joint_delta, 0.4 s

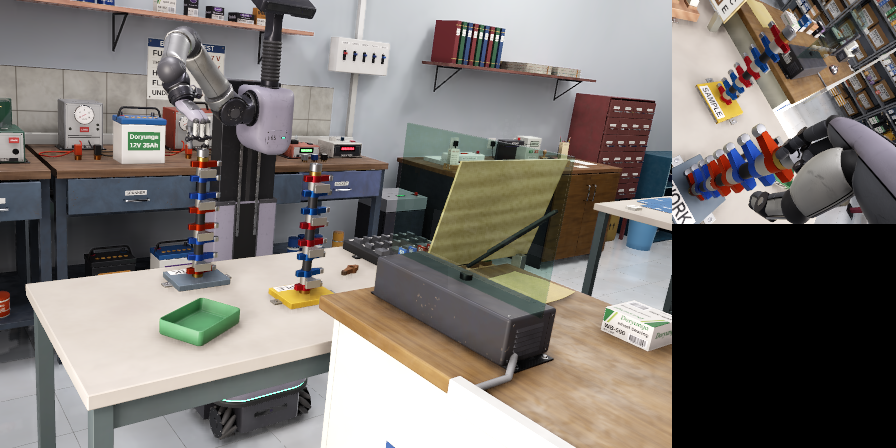R joints 164 41 -21 78 2 -46 -58, 491 -448 345, 0 0 -100, 97 26 0, 26, tips 13 11 104, 14 62 105, 5 37 62, -8 34 55. Torso joints 810. Base. Camera 1915 -1070 586, -77 58 -26, 58 81 10

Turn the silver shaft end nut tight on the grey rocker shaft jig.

R468496523476506499509507t500499500i498515499m500499499r500500500 B500500500
